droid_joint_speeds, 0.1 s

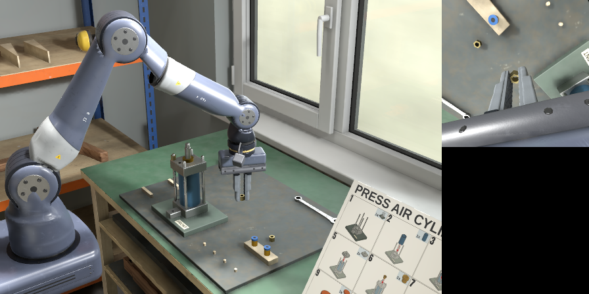R joints 17 42 81 0 58 -82, 528 -138 129, 0 0 -100, -91 42 0, 12. Torso joints 471. Base. Camera -233 -1166 826, 52 76 -40, 82 -57 -2

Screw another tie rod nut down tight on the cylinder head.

[-0.27, -0.32, 0.12, -0.03, 0.20, -1.44, 1.00, 0.000, 0.000, 0.000, 0.00]
